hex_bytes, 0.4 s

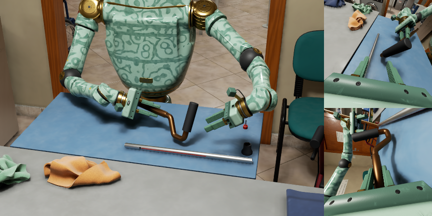R -32 902 1655, 95 26 -15, -30 89 -35, 24. L 155 864 1484, -84 52 13, 16 0 99, 50. Base. Camera 1780, 0 47 88, 100 1 0

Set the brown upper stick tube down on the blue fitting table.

8C085896B6B1795499FF97A16F575779761482F8C1800800800
